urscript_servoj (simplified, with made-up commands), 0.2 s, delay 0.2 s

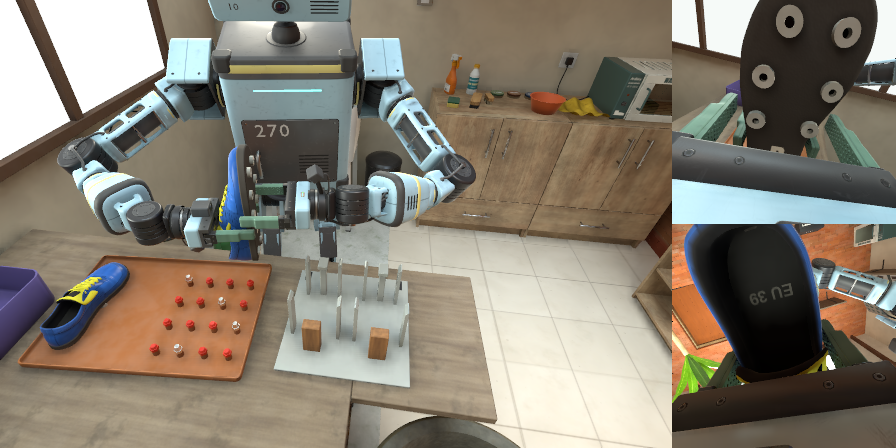R joints 68 51 -69 104 159 -42 88, 441 -75 293, -1 100 -1, -100 -1 0, 80. L joints 71 31 -67 103 136 -28 -71, 440 -71 332, -1 -100 1, -100 1 -3, 106. Torso joints 495. Base. Camera 1061 60 768, -78 6 -62, 6 100 1
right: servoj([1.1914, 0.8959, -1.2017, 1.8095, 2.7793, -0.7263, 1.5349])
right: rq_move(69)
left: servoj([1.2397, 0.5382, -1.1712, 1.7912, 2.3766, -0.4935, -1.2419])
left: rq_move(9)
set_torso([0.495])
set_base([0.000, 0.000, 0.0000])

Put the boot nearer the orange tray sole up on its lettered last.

right: rq_move(92)
left: servoj([1.2403, 0.5375, -1.1735, 1.7930, 2.3727, -0.4891, -1.2384])
left: rq_move(102)
